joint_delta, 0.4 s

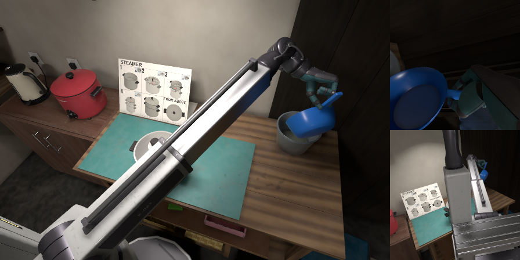R joints 8 105 328 -56 -82 25, 846 -289 362, -32 -53 -79, 68 -70 20, 1, tips 13 32 121, 17 62 122, 7 32 70, -8 28 64, -17 31 56. Torso joints 622. Base. Camera 189 -327 889, 46 45 -77, 64 -76 -7

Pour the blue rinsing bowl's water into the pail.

R522512501526414618499t506532484i505468485m500500500r500500498l501500501 B500500500
